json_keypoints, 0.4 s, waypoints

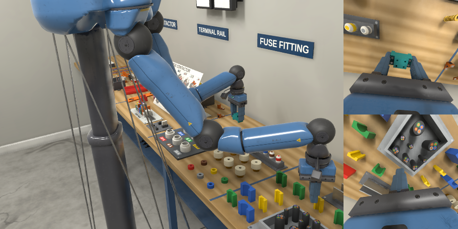R 596 -330 970, -1 0 -100, -98 18 0, 0. L 452 348 959, 1 0 -100, -46 89 0, 53. Base. Camera 261 -1185 1623, -8 92 -38, 100 6 -8
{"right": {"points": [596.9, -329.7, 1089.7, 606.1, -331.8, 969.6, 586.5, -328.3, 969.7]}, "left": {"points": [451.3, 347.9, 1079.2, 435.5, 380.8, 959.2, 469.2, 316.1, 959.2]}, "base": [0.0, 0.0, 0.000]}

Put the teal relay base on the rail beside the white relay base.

{"right": {"points": [597.0, -330.1, 1089.6, 606.2, -332.1, 969.6, 586.3, -328.6, 969.7]}, "left": {"points": [431.7, 247.5, 1092.4, 408.7, 265.9, 971.8, 459.7, 228.2, 973.0]}}
